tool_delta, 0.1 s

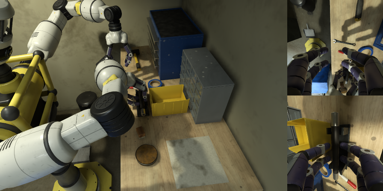R -72 817 860, 52 85 5, -85 52 -9, 35, tips 29 -30 234, 29 30 235, -29 31 234, -29 -31 234. L -212 692 1119, 2 99 -14, 100 0 10, 52, tips 29 39 234, 29 -39 235, -29 -39 235, -29 39 235. Camera 883, -4 68 73, 100 6 0

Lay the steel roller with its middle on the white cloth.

R500500509502500500491t500505500i500495500m500495500r500505500 L500500500500500500499t500500500i500500500m500500500r500501500
